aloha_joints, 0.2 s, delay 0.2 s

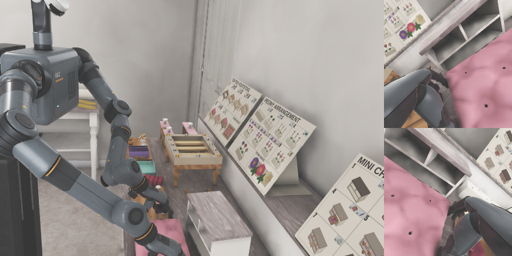R joints 39 74 -78 84 52 -14 39, 595 -426 50, 1 -1 -100, 99 16 1, 76, tips 15 1 124, 28 93 125, 6 93 125, -13 40 66. L joints 57 -9 -89 55 23 -82 114, 522 -173 49, 1 1 -100, -92 -40 -1, 50, tips 15 -1 124, 28 -91 125, 6 -44 74, -13 -40 66. Torso joints 744. Base. Camera 677 -1238 759, -5 95 -32, 99 8 8
[1.001, -0.158, -1.549, 0.958, 0.404, -1.434, 1.992, 0.52, 0.015, -0.001, 0.124, 0.028, -0.091, 0.125, 0.006, -0.044, 0.074, -0.013, -0.040, 0.066, 0.686, 1.285, -1.367, 1.461, 0.901, -0.248, 0.683, 0.79, 0.015, 0.001, 0.124, 0.028, 0.093, 0.125, 0.006, 0.093, 0.125, -0.013, 0.040, 0.066, 0.744, 0.000, 0.000, 0.000]

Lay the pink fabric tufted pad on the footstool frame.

[1.145, -0.071, -1.575, 1.151, 0.549, -1.521, 2.045, 0.42, 0.017, -0.006, 0.124, 0.027, -0.085, 0.125, 0.006, -0.044, 0.069, -0.013, -0.040, 0.061, 0.755, 1.400, -1.378, 1.604, 0.976, -0.305, 0.662, 0.46, 0.018, 0.021, 0.123, 0.028, 0.083, 0.125, 0.006, 0.083, 0.123, -0.013, 0.040, 0.062, 0.744, 0.000, 0.000, 0.000]
